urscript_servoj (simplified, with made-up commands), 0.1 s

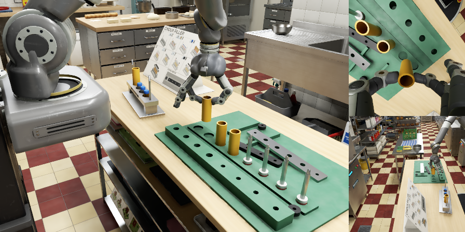R joints 18 39 36 113 -49 46 -103, 549 98 974, 0 0 -100, -67 75 0, 27, tips 0 -27 157, 30 96 176, 0 23 159, -30 95 176. Torso joints 868. Base. Camera -19 -650 1375, 46 78 -44, 86 -51 0
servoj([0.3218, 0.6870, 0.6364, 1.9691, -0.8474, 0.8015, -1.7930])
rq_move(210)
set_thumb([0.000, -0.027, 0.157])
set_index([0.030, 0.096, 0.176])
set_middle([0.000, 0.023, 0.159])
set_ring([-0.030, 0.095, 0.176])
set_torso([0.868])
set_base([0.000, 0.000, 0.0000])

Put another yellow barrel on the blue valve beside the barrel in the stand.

servoj([0.2739, 0.6472, 0.6812, 1.9420, -0.8222, 0.8806, -1.8049])
rq_move(235)
set_thumb([0.000, -0.017, 0.152])
set_index([0.030, 0.095, 0.176])
set_middle([0.000, 0.005, 0.151])
set_base([0.000, 0.000, 0.0005])
